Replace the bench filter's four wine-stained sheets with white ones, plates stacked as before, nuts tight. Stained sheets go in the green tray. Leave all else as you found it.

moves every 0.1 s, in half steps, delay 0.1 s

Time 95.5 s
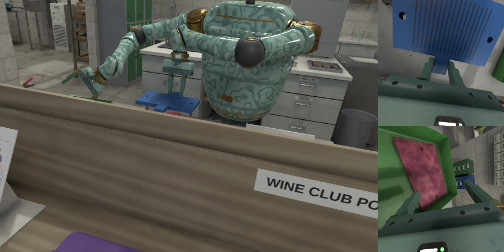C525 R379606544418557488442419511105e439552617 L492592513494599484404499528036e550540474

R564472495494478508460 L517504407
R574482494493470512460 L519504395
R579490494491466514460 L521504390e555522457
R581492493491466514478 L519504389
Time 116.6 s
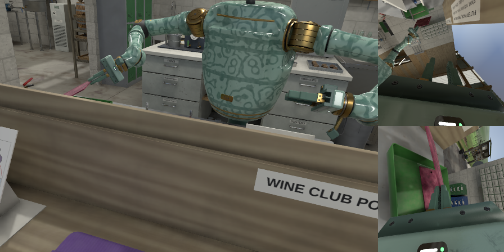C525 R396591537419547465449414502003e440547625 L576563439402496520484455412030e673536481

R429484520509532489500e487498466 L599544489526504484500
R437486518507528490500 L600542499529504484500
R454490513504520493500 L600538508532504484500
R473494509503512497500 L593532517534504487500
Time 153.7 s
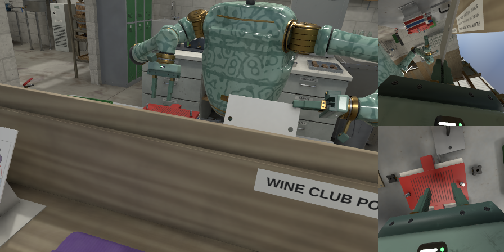C525 R475591493493596474404500528050e450567567 L575569450403506522478441422003e675535485

R441514405487502504500e547536459 L414524567471500508500
R439518406486502505500e541522459 L412524564471500508500
R441526410489500505500e538514459 L413524562471500508500
R442530412489500505500 L414526564471500508500
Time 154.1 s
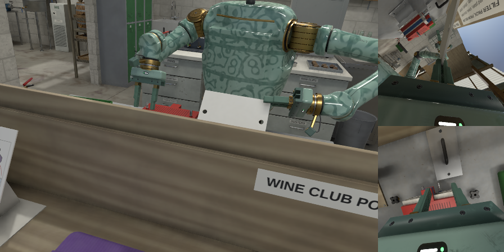C525 R462595474491594467404500529050e458572558 L557573464402504521483425436003e670536477

R445532415487500504500 L414528567471500508500
R450530423487500504500 L416530568470500506500e433522437
R461524444490500504500 L420534572469500507500
R473518462493500504500 L424536577467500509500
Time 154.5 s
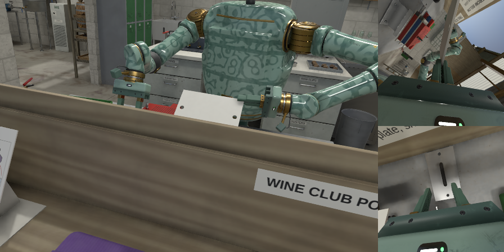C525 R452601459489592461404501529050e463569550 L540579478402503520488412453003e656540464

R485510481 L428536581466500507500
L429536583466500507500
L431536584467500509500e423588488
R501500501 L431536581467500509500e414584493
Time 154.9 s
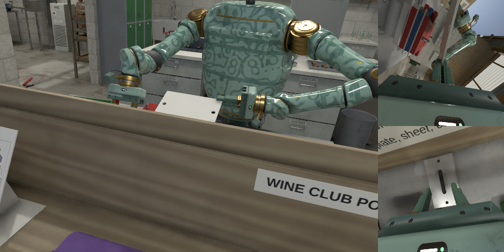C525 R450602456488591460404500529050e464569548 L527585492402501520493404473003e645553460

L435534577467500509500e414576499
L440532570470500509500e414564501
L454526554477498505500e429546503
L469518537484500504500e450530505
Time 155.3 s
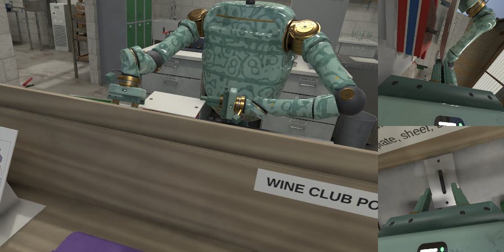C525 R450602456488591460404500529050e464569548 L514592507402498520500400494003e628568459

L487510521493500501500
hold
hold
hold
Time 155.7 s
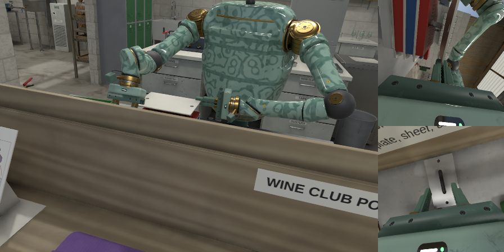C525 R450602456488591460404500529050e464569548 L511593511402499519501400499003e621572460

R500518497500500500495 L500502500
R499540493 L500508500499500501500
R498562489 L499516501
R496572487 L500522503
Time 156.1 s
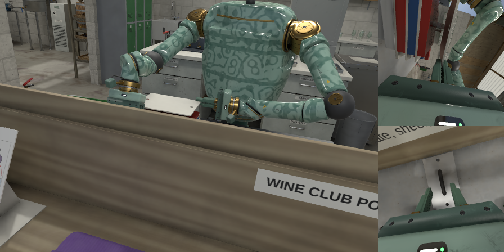C525 R450608455488591460404500529045e465570548 L511595511402499519501400499003e621573460

R496566484 L501524501
R496552484 L501526501
R495538486 L500526500
R496530487 L500524503500500500511
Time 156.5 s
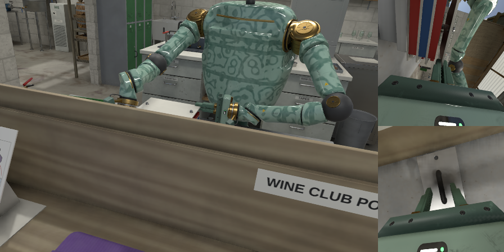C525 R449622452488591460404500529045e470571545 L511601511402498519502400499003e621576462

R499516493
R500504497 L500502500
hold
hold
R501500501500500500460
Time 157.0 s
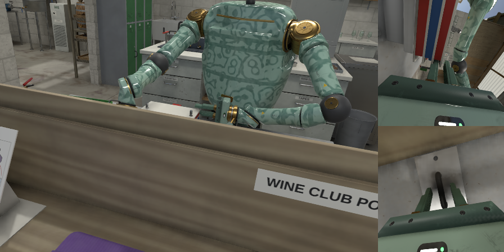C525 R448624450488591460404500529045e471570543 L511602511402498519501400499014e621576462

R501500501500500500460
R500498500500500500463
R500498500
L504498499
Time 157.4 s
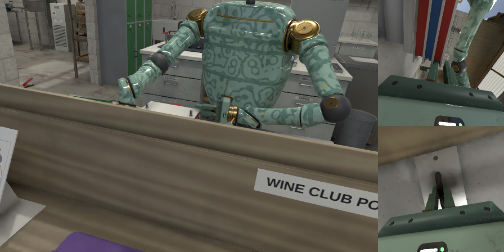C525 R448624451488591460404500529013e471570543 L511602511402498519501400499014e621576462

L517498498
R500494500 L531500495
R500480500 L536500494
R500460500 L534498495500500500540
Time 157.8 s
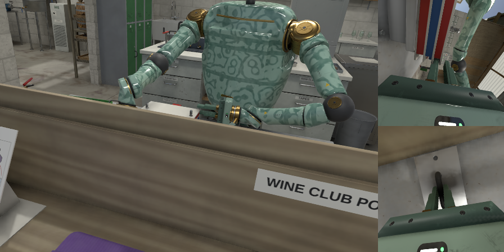C525 R448624451488591460404500529014e471570543 L515602510402499519501400499014e626575462

R500428500 L533494497500500500540
R503402503 L538490494500500500540
R506384503499500501500 L551484488500500500516
R510382505499502501500 L566476482
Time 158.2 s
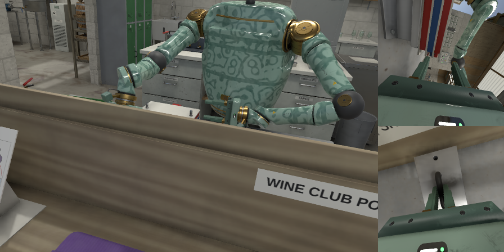C525 R448610451488591461404500529014e467566543 L522601508402499519501400499060e634570462

R518402511499510501500 L579472479e569440501
R526428516497520500500 L583472477e573434505
R528454518497528500500 L579474479e570436514
R524470516499534501500 L568476482e562444519
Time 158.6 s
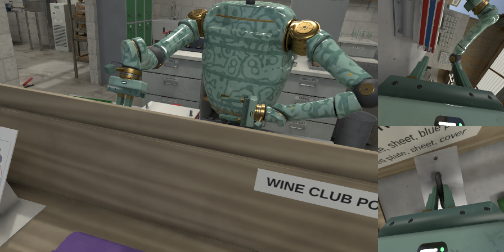C525 R452593453484591462408500539014e466564543 L539596503402499519501400499060e649557464

R524476516499538501500 L551480488
R525480518500540500500 L534488493
R528484521499540499500 L517494498
R530486521497538500500
